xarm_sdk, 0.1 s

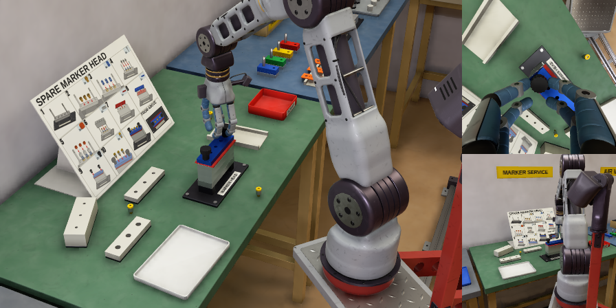R 427 -479 141, 0 1 -100, -2 100 1, 25, tips 18 -20 147, 18 21 147, -18 19 146, -18 -19 146. Base. Camera 1003 909 1078, -33 -76 -56, -91 41 0
arm.set_servo_cartesian([427.1, -479.2, 140.7, 179.7, -0.1, -178.8])
arm.set_gripper_position(167)
arm.move_thumb(18.3, -19.6, 146.5)
arm.move_index(18.4, 21.2, 147.0)
arm.move_middle(-18.4, 19.1, 146.3)
arm.move_ring(-18.4, -19.1, 146.5)
base.move(0.0, 0.0, 0.0)

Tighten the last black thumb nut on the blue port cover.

arm.set_servo_cartesian([427.3, -481.6, 140.7, 179.7, -0.2, -184.0])
arm.set_gripper_position(179)
arm.move_thumb(18.2, -20.6, 146.5)
arm.move_index(18.4, 22.5, 146.7)
arm.move_middle(-18.4, 15.1, 146.3)
arm.move_ring(-18.4, -15.4, 146.5)
base.move(-0.1, 0.1, 0.0)
